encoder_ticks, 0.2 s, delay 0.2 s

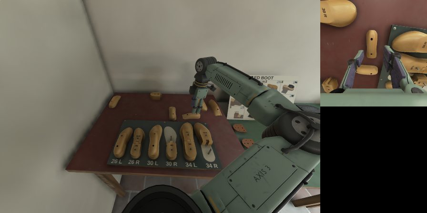R joints 66 106 -85 90 107 -95 -71, 733 -179 928, -1 0 -100, -99 -11 1, 52. Torso joints 614. Base. Camera 241 3 1352, 76 3 -65, 4 -100 0
2803,3257,1078,3075,3261,971,1241,52,614,0,0,2048

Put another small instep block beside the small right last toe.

2797,3244,1057,3061,3245,992,1262,52,614,0,0,2048
